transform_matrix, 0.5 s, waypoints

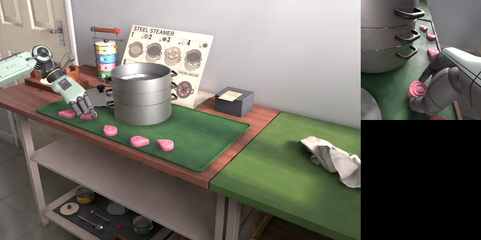R 453 -221 26, 36 -18 -92, -46 -89 0, 25, tips 20 25 149, 20 85 150, 8 53 90, -14 48 80. Camera -498 -1016 558, 83 36 -43, 40 -92 1
matrix: 0.811 -0.463 0.356 0.453 -0.426 -0.886 -0.182 -0.221 0.400 -0.004 -0.917 0.026; gripper: 0.025; thumb: 0.020 0.025 0.149; index: 0.020 0.085 0.150; middle: 0.008 0.053 0.090; ring: -0.014 0.048 0.080

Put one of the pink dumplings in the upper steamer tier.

matrix: 0.845 -0.389 0.368 0.453 -0.355 -0.921 -0.160 -0.222 0.401 0.004 -0.916 0.063; gripper: 0.007; thumb: 0.020 0.033 0.148; index: 0.021 0.077 0.149; middle: 0.008 0.053 0.082; ring: -0.014 0.049 0.074
